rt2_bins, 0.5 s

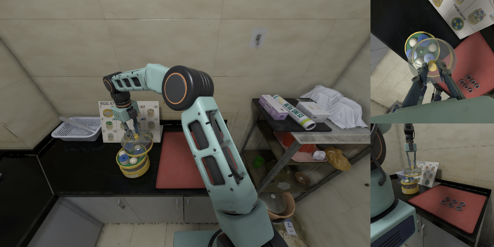R 500 383 264, -1 -1 -100, 85 -52 0, 29. Base. Camera 4 133 764, 75 -2 -66, -2 -100 0

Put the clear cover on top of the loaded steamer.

0 115 161 118 128 128 128 255 128 128 128
